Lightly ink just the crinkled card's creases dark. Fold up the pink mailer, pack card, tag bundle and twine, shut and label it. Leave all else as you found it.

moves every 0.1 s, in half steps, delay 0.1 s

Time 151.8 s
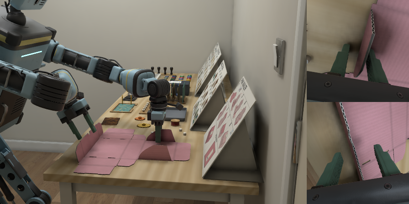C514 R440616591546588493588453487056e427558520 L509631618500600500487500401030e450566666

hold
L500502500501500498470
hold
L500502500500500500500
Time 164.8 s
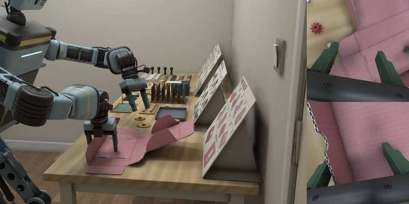C514 R455629589506596527599498486084e418565507 L492601629529589464429494430067e443559717

L510534516492570501500
L508540506482566491500
L503548500476564486500
L499550494473564483500
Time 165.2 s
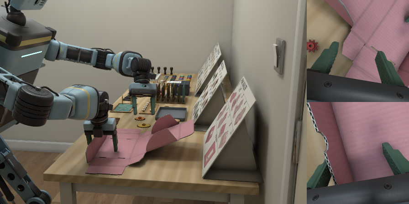C514 R455629589506596527599498486084e418565507 L494608632506585448404491474067e441562718

L501540493476552486500
L500522497488528493500
L500506500
L498500499501500498500
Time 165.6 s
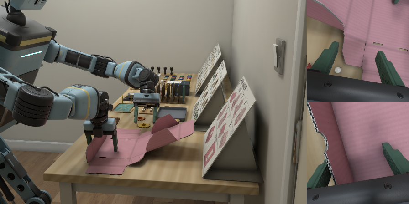C514 R455629589506596527599498486084e418565507 L494616632492576436401499510067e440570716

hold
hold
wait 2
L503500500
hold
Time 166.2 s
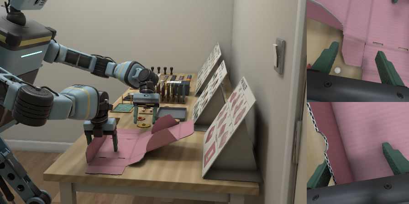C514 R455629589506596527599498486084e418565507 L494616632493577436401500511067e440570716

hold
hold
L505514494500498500500
L507530488
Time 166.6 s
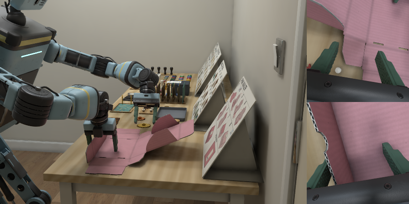C514 R455629589506596527599498486084e418565507 L494617631493577436400500510067e440570715

L504538483500498500500e503512484
L500538477e504512483
L499538473e502516478
L494538475e501518480
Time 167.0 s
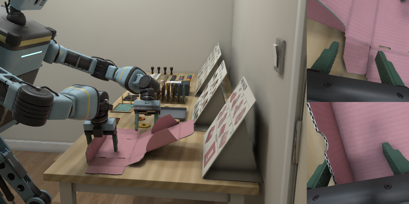C514 R455629589506596527599498486084e418565507 L495624627494577436400500509067e440572712

L490522487
L484506497
L486492502
L486484502
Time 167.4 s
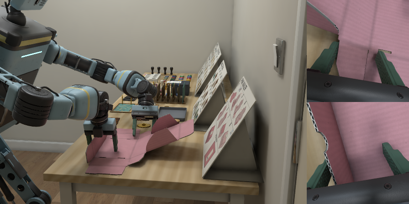C514 R455629589506596527599498486084e418565507 L492628625494577436400500509067e440575710

L484480500
L482480501
L478484498
L475488496
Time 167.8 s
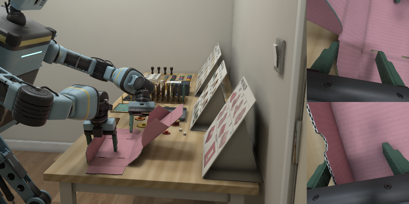C514 R455629589506596527599498487084e418565507 L489624625495577436400500509067e439573714

L471494492
L468502489
L478506492
L489506494
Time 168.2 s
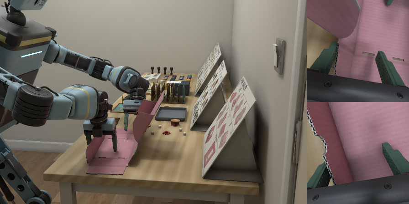C514 R455629589506596526599498486083e418565507 L484622624495577436400501508068e438573717

L495504496
hold
L498504499500500500471
L499506494500496500500
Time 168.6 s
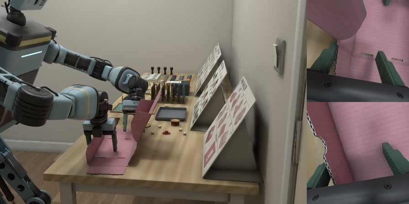C514 R455629589506596526599498486083e418565507 L483622623495577436400500509067e437573717

L500510490499494502460
L503514487499496502463
L504516485502500501468
L506512487
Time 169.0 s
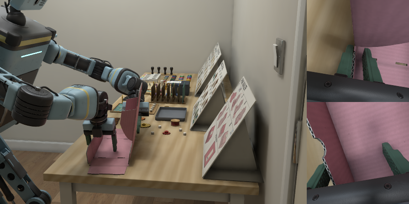C514 R455629589506596526599498486083e418565507 L484624622497576435400500505011e437574716

L505508491
hold
L504508495
hold
hold
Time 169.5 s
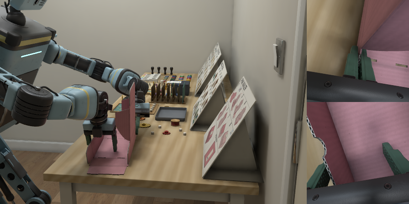C514 R455629589506596526599498486084e418565507 L484624621496577436400499505003e438575714

hold
R487486503492494488460
R479454507480490474460
R480420512476494460460
R488406518475502452460
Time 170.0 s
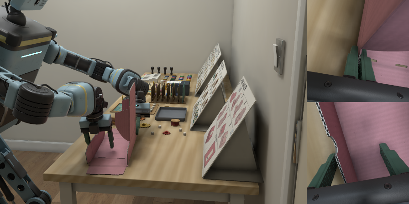C514 R453625589514597519599487490068e419562507 L485624620496577436400499506003e438575714

R515408523479506447460e540450550
R546414529483506445469
R568416534487506443500
R579420535488506444500
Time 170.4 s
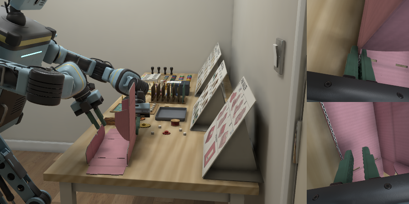C514 R457603595556583502583445493006e428550519 L485624620496577436400500506003e438575714

R581428530489506447500
R578440524491504454500e520470549
R571464514494502472500e511474527
R568486501
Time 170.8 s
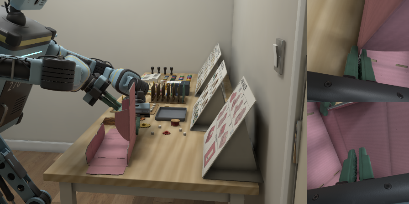C514 R472589600580560494560420495006e432545528 L485624620496577436400500506003e438575714

R569502494500500503500
R570508492501500506500
R567514493501500511500
R567518493500500516500
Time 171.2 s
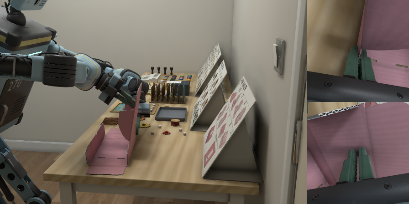C514 R489589600580559493559419495006e433544530 L485624620496577436400499505003e439575714

R570516492500500516500
R570512492502500514500e505496519
R565520493502500517500
R556536494501500518500
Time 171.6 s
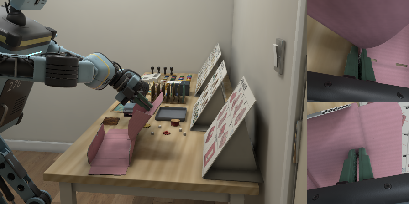C514 R502591599574567494567426495006e433544532 L485624620496576436400499505003e439575714

R546554494502500520500
R538560494502500520500
R528560497502500520500
R518558497501500518500
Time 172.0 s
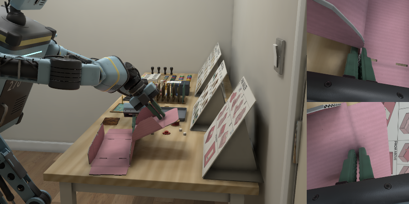C514 R513603598561579495579439494006e434550541 L485624620496576436400499505003e438575714

R511554499501500518500
R507548498500500516500
R504530498
hold
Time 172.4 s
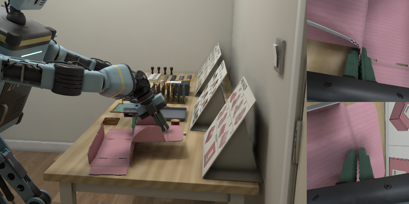C514 R515613598551586496586449493006e434554546 L485624620496576436400499505003e438575714

R500502500500502500500
hold
R502502501
hold
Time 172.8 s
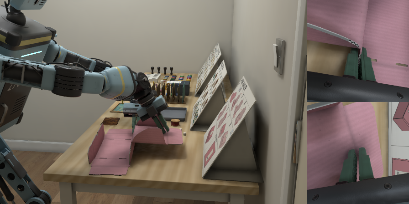C514 R516614598551586495586449493006e434554546 L485624620496576436400499505003e438575714

R500496500
R493460502499498489500e502474476
R482424503499498479500e501456454
R456420503499500473500
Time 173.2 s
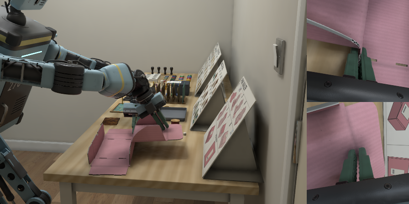C514 R514605598558582495581442494006e435549541 L485624620496576436400499505003e438575714

R434436506499500473500
R424446508497500475500
R420450507499500479500
R411460508500500487500e494478475
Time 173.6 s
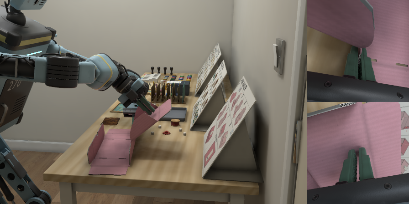C514 R500594599571570494570429495006e433545533 L485624620496576436400500505003e438575714

R401472508e495480481
R397484507500502503500e498488490
R395492500502504507500e498494490
R401502477510516513500
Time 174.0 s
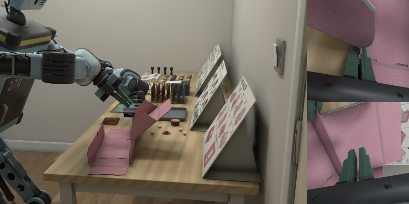C514 R478588600573569494568427494006e432541528 L485624620496576436400500505003e438575714

R409506450519530521500
R417514428527540527500
R424518416530546529500e462528423
R428520411530548529500e452526416
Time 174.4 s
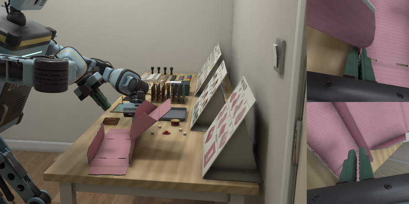C514 R456590586557582491574444462006e426546515 L485624620496576436400500505003e438575714

R434520413530548529500e444526414 L500508500
R444526419529552531500 L486506499500506497500e498498506
R452534426528556533500 L471506497501510493500e494496513
R448544430524560534500 L468506498498510480500e487500523
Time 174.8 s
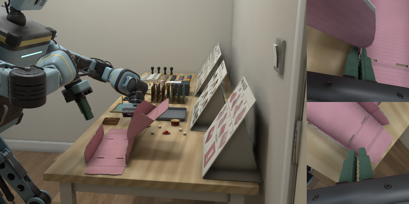C514 R444596569534594493561472426006e414552497 L482624620496576436400502509003e438574715

R439552433521564538500 L472506500497508469500
R438554437520566539500 L476508501496506461500
R443550444517560537500 L483508502495504458500
R465530467511536522500 L487510500494502457500
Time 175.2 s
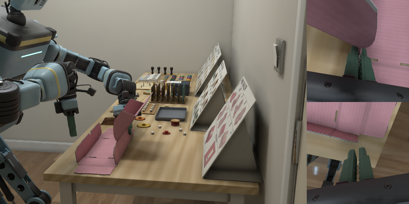C514 R432605557507600497529495404006e402557488 L477625620511574434404526512003e434575721

R489510488504512508500 L490510500492502455500
L490510502494502454500
L492508501494500457500
L494506501496500473500
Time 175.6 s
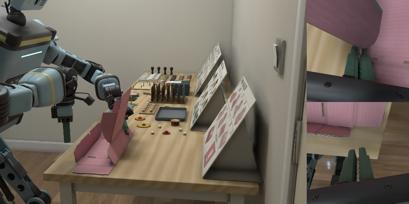C514 R429608554500600500518500402006e396559484 L475625620534563430419557511003e427579727

L500504500499500494500
L507504501504500524500
L510504500508500545500
L513506500510500554500
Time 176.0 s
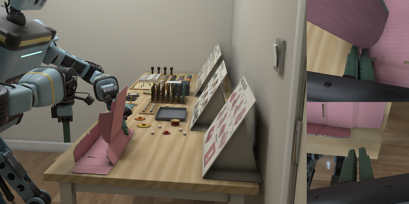C514 R429608554501600500519499402006e397559485 L475625620531565430416553512003e426580727

L513508500511500560500
L512508502512500561500
L510508500510500557500
L504508501507500536500
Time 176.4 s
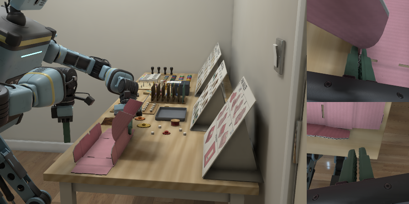C514 R429608554500600500519499402006e397559485 L478624619495576435401506514003e438573717

L500508500504500514500
hold
hold
R495506522500514500500 L498510509
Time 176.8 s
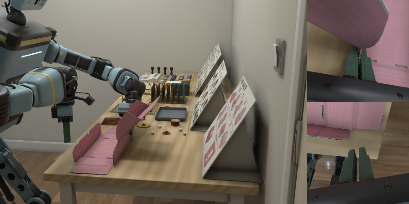C514 R429608554501600500519499402006e397559485 L478624619491576436401500514003e439573715

R492510542501526498500 L500510516
R491510552501530498500
R491510552502530501500e536514534 L501510508
R490510551502530501500
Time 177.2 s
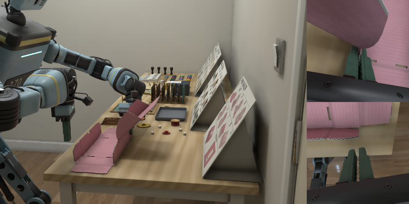C514 R427610564501600500498500400006e404563491 L478624621491576436401500514003e438573716

R491508547500528500500
R493506531500518500500
hold
hold
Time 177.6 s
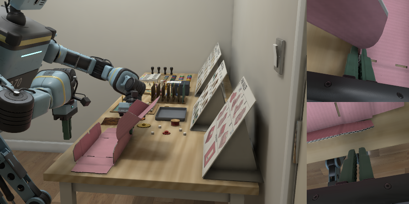C514 R426611570501600500484500401006e408565496 L478624621491576436401500514003e438572716

hold
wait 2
R503500500
R504500501
hold
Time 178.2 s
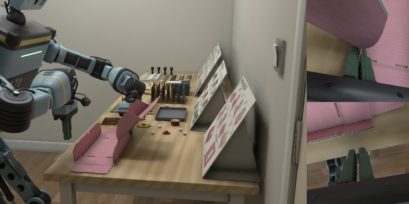C514 R426611570501600500484500401006e408565496 L478624621491576436401500514003e438572716

hold
hold
R498538499
R498574496502498501500
R503576487502496501500
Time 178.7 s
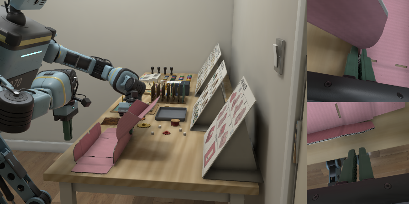C514 R426617570500600500484500401006e406569496 L478624621491576436401500514003e438572716

R513558480506490499500
R528534471510476498500
R539512467514462496500
R544502477513444493500
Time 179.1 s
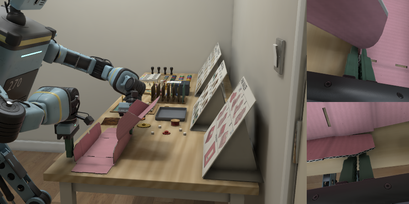C514 R429627566500600504493504400006e401571492 L478624621491576436401500514003e438572716

R547500489510432490500e497478487
R549500503508436491500e516484505
R547500515503450493500
R545502531497478497500
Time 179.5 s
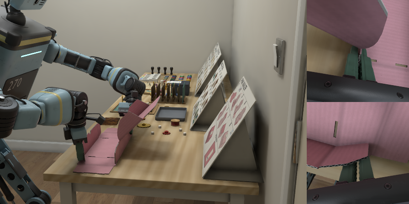C514 R440627564502599514542512410006e401567491 L478624621491576436401500514003e438572716

R543500542490510502500
R533500552488542506500
R519498556485564506500
R499500558486568504500e545516565
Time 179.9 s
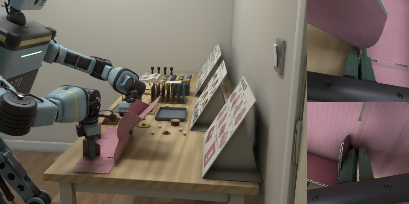C514 R448627572501600509534508406006e410569500 L478624621491576436401500514003e438572716

R486500558490562502500e535514556
R477500548496546502500
R476500530499528502500
R502500488500512500500
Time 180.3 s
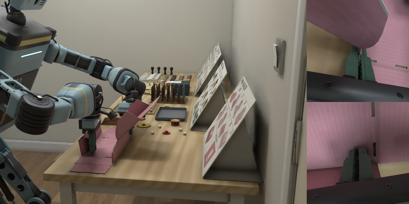C514 R445627583500600500490500400006e417572512 L478624621491576436401500515003e438572716

R526498452500504500500
R524488429501500498500
R506474428502500494500
R494446444509498479500
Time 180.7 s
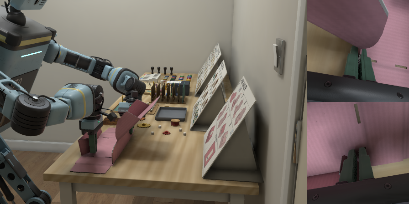C514 R448626575500600501485501401006e414571506 L478624621491576436401500515003e438572716

R492422462516496467500e445462425
R518430471517496463500e448466437
R554456474516496464500e455480456
R584480475515494466500e466494472
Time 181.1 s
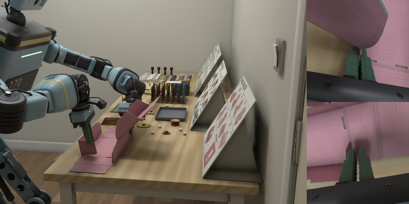C514 R448612566522597510488513402006e403564491 L478624621491576436401500514003e438573716

R601494476515492466500e475504483
R604504476515492466500e480510489
R594512478512492469500
R558538485508496481500
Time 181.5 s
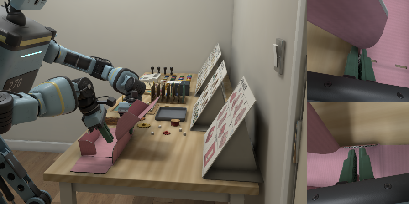C514 R468610561545586523498527404006e397564487 L478624621491576436401500514003e438573716

R519564495
R483558496501500496500
R457536496498500493500
R442516505494504495500
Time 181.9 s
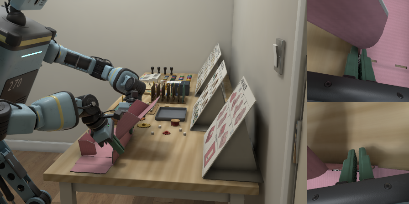C514 R474619558552581527503530405006e394570487 L478624621491576436401500514003e438572716

R440508521490506500500
R449504538486508502500e516516518
R461502551482512503500
R479500558479514504500
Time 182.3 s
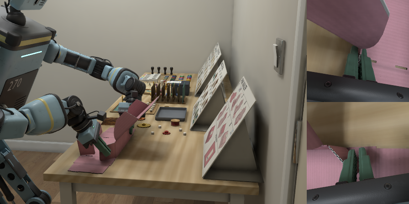C514 R461622563555582517498521402006e394574489 L478624621490576436401500515003e438572716

R495500560479514504500
R514498560479514504500
R529498557479512504500e576510587
R537500543486508502500
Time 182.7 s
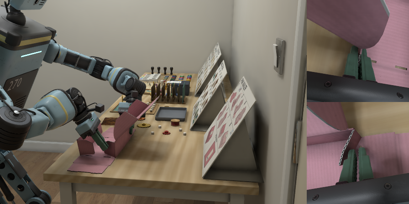C514 R460622574554584500489507401006e405579502 L478624621490576436401500515003e438572716

R534496525493504499500
R498482496
R464462471503498503500
R459446452512496514500
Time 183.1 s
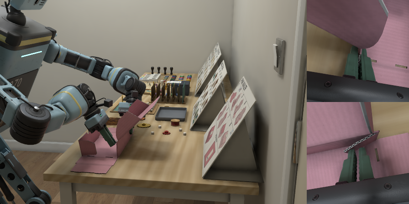C514 R465620579553584492485500401006e413579511 L478624621491576436401500514003e438572716

R468442441516490525540
R473460437506468531540
R471484433492448532540e463444437
R468500431484438533537
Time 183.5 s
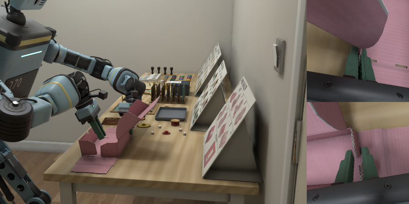C514 R457609568540592503496505400023e405571496 L478624621491576436401500514003e438572716

R470506429484436533500
R470508429484436533500
R470508429483436530500
R476516437486434524500
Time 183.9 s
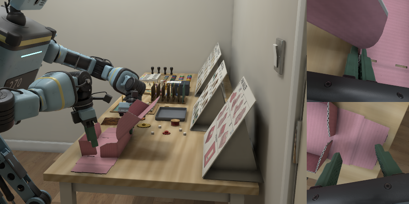C514 R450610553515599505542499409060e398562487 L478624621491576436401500514003e438572717

R487526446489432517500
R495540455492430509500
R502548466496428505500
R505552471499426502500
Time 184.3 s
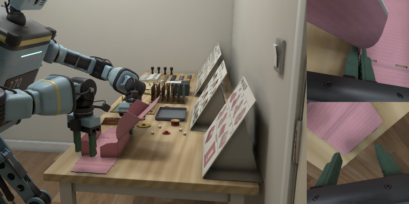C514 R446615541500600501581500442060e394560484 L478624621491576436401500514003e438572716

R506548474500432500500
R504530483500458500500
R502510494
hold
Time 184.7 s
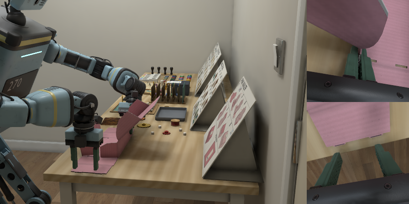C514 R447624535500600500599500484060e392562483 L478624621491576436401500514003e438572717

R500500500500500500500
hold
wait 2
R502506501e503494500
R502510501
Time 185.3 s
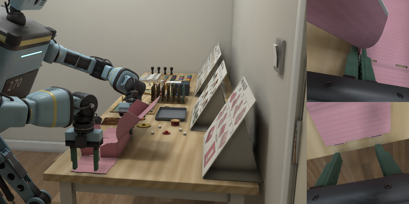C514 R447624535500600500599500485060e392562483 L478624621491576436401500514003e438572716

R500512500
R499512502
R500512500498500499500
R500512500
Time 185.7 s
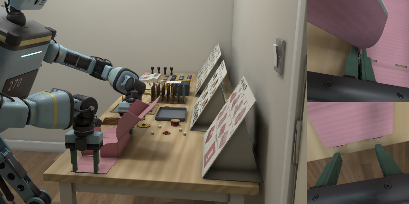C514 R447627535500600500599500484060e392562483 L478624621491576436401500514003e438572716

R500512500
R502512501
R502512501
R499512502
